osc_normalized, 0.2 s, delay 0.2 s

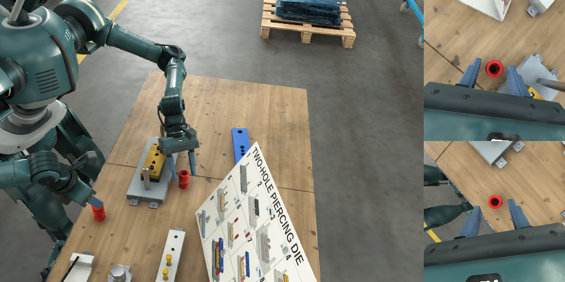R 361 -242 101, 12 44 -89, 96 -29 -1, 50. L 530 -16 57, 36 -37 -86, -72 -69 0, 50. Base. Camera 876 -784 925, -24 71 -66, 93 37 6

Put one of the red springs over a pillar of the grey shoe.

[0.000, 0.000, 0.000, 0.000, 0.000, 0.000, 0.09, 0.001, -0.001, 0.002, 0.001, 0.003, -0.001, 0.82, 0.000, 0.000, 0.000]
